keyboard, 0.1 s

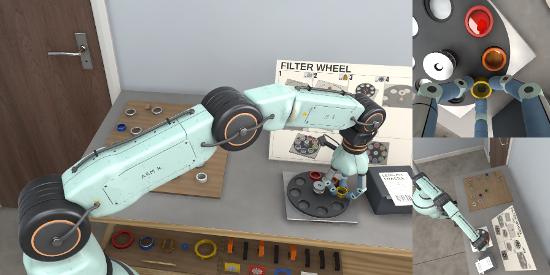R 350 793 746, 0 100 0, 99 0 16, 26, tips 0 -21 147, 18 10 146, -19 11 147. Base. Camera 829, -1 63 78, 100 2 0

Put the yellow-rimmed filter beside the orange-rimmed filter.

> x15 thumb 0 -3 1 index 3 2 1 middle -4 2 1
